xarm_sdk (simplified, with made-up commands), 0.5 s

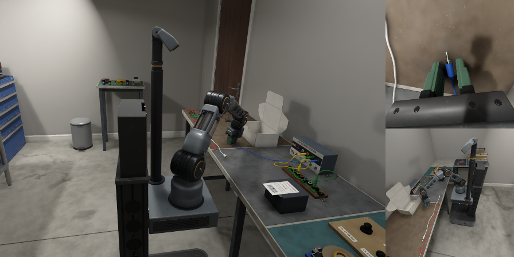R 417 410 16, -9 23 -97, 92 40 1, 24. Base. Camera -145 -886 598, 22 91 -35, 98 -21 6
arm.set_servo_cartesian([417.3, 410.2, 16.4, 179.5, -14.1, 113.6])
arm.set_gripper_position(218)
base.move(0.0, 0.0, 0.0)

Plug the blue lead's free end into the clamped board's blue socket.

arm.set_servo_cartesian([417.1, 410.3, 16.3, 179.4, -14.1, 113.7])
arm.set_gripper_position(1)
